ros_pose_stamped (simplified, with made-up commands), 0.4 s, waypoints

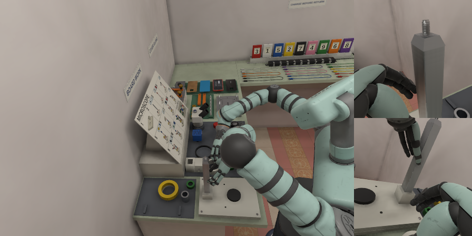R 483 -59 894, -32 35 -88, 36 90 23, 67, tips 12 0 105, 18 79 106, 3 79 105. L 480 96 956, 60 23 -77, 30 -95 -6, 43, tips 12 -11 104, 17 -66 106, 4 -67 105. Base. Camera 275 596 1681, 42 -66 -62, -88 -45 -12
right_pose: {position: {x: 0.4829, y: -0.0586, z: 0.8935}, orientation: {x: -0.159, y: -0.956, z: -0.152, w: 0.194}}
right_gripper: {position: 0.0670}
right_thumb: {thumb_x: 0.0122, thumb_y: -0.0002, thumb_z: 0.1046}
right_index: {index_x: 0.0180, index_y: 0.0794, index_z: 0.1057}
right_middle: {middle_x: 0.0030, middle_y: 0.0792, middle_z: 0.1052}
left_pose: {position: {x: 0.4797, y: 0.0960, z: 0.9562}, orientation: {x: -0.931, y: -0.132, z: -0.332, w: 0.079}}
left_gripper: {position: 0.0426}
left_thumb: {thumb_x: 0.0125, thumb_y: -0.0114, thumb_z: 0.1040}
left_index: {index_x: 0.0175, index_y: -0.0665, index_z: 0.1057}
left_middle: {middle_x: 0.0044, middle_y: -0.0667, middle_z: 0.1053}
base: {forward: 0.0000, left: 0.0000, turn_left: 0.000}

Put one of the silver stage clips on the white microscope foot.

right_pose: {position: {x: 0.4824, y: -0.0587, z: 0.8938}, orientation: {x: -0.159, y: -0.956, z: -0.152, w: 0.194}}
right_gripper: {position: 0.0669}
right_thumb: {thumb_x: 0.0123, thumb_y: -0.0008, thumb_z: 0.1045}
right_middle: {middle_x: 0.0031, middle_y: 0.0791, middle_z: 0.1052}
left_pose: {position: {x: 0.4276, y: 0.0903, z: 0.9759}, orientation: {x: -0.931, y: -0.132, z: -0.332, w: 0.080}}
left_gripper: {position: 0.0409}
left_thumb: {thumb_x: 0.0125, thumb_y: -0.0125, thumb_z: 0.1050}
left_index: {index_x: 0.0175, index_y: -0.0654, index_z: 0.1057}
left_middle: {middle_x: 0.0040, middle_y: -0.0660, middle_z: 0.1053}
